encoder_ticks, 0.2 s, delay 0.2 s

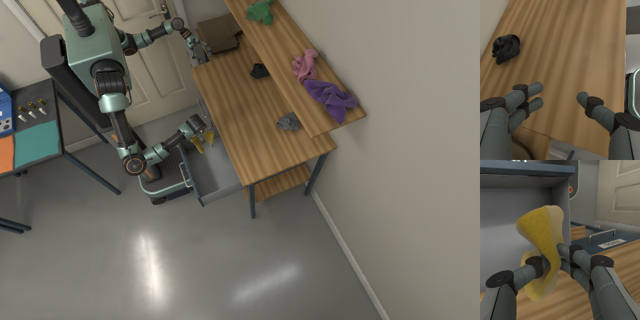R joints -19 39 119 59 -85 -72, 330 -267 896, 2 40 -92, 0 92 40, 4, tips 0 -19 144, 12 2 146, -12 3 146. L joints 3 22 99 55 -75 7, 522 222 922, 38 -55 -74, -92 -19 -33, 44, tips 0 31 145, 12 -30 147, -12 -30 146. Torso joints 807. Base. Camera 321 -1107 2148, 11 43 -90, 93 -36 -6
1830,2497,3405,2721,1078,1230,4,0,-19,144,12,2,146,-12,3,146,2084,2298,3173,2679,1197,2129,44,0,31,145,12,-30,147,-12,-30,146,807,0,0,2048

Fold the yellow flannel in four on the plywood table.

1837,2348,3331,2547,1042,1134,0,0,0,136,12,-13,137,-12,-14,137,2083,2299,3173,2679,1197,2129,44,0,31,145,12,-30,147,-12,-31,146,807,0,0,2048
